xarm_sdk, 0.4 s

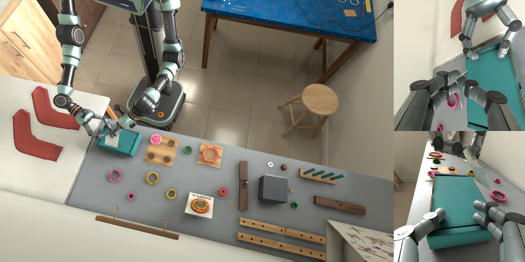R 609 102 65, 17 90 -40, 97 -9 21, 43, tips 0 -31 145, 12 30 146, -12 30 146. L 623 179 139, 58 -56 -59, -72 -1 -69, 0, tips 0 5 145, 12 -7 146, -12 -6 147. Base. Camera 858 657 1131, -37 -11 -92, -36 93 3
right.set_servo_cartesian([608.8, 101.9, 65.3, 152.3, -63.2, 110.1])
right.set_gripper_position(293)
right.move_thumb(0.0, -30.6, 145.4)
right.move_index(11.5, 29.9, 146.2)
right.move_middle(-11.5, 30.0, 146.5)
left.set_servo_cartesian([623.1, 179.4, 138.9, -130.6, -24.3, -114.5])
left.set_gripper_position(0)
left.move_thumb(0.0, 5.1, 145.4)
left.move_index(11.5, -7.0, 145.6)
left.move_middle(-11.5, -5.9, 147.1)
base.move(0.0, 0.0, 0.0)

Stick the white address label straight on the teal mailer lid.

right.set_servo_cartesian([607.5, 102.3, 62.9, 152.3, -63.0, 110.1])
right.set_gripper_position(326)
right.move_thumb(0.0, -35.6, 146.5)
right.move_index(11.5, 30.2, 146.3)
right.move_middle(-11.5, 30.3, 146.5)
left.set_servo_cartesian([605.5, 179.3, 130.8, -124.5, -21.8, -123.3])
left.move_thumb(0.0, 0.0, 143.4)
left.move_index(11.5, -2.8, 143.8)
left.move_middle(-11.5, -1.2, 144.6)
base.move(0.0, 0.1, 0.0)
